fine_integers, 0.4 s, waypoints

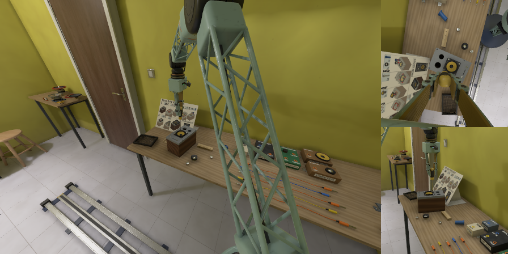R 877 -95 312, 0 0 -100, -70 71 0, 30. Base. Head -24 32. Camera 62 174 722, 77 -34 -54, -40 -92 0
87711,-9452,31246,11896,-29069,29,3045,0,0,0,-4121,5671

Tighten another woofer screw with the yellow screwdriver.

87713,-9331,30942,3218,-31231,39,2207,-7,-3,2,-4117,5675
